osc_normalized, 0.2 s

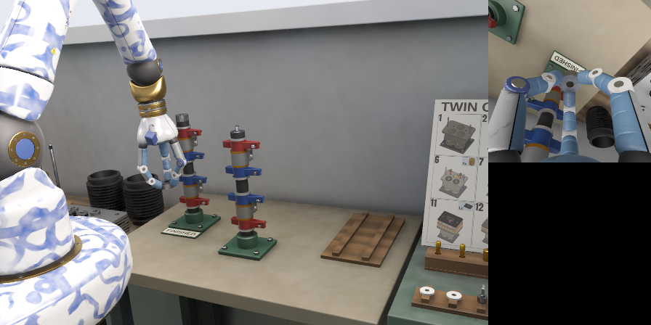R 442 171 927, 2 -7 -100, -30 95 -7, 22, tips 0 -18 146, 17 10 146, -17 10 146. Base. Camera -173 -727 1268, 66 69 -28, 70 -71 -9

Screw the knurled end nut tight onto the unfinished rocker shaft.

[0.062, -0.164, 0.238, -0.007, -0.010, 0.108, 0.89, 0.000, 0.000, 0.000, 0.000, 0.000, 0.000, 0.000, 0.000, 0.000, 0.000, 0.000, 0.000]
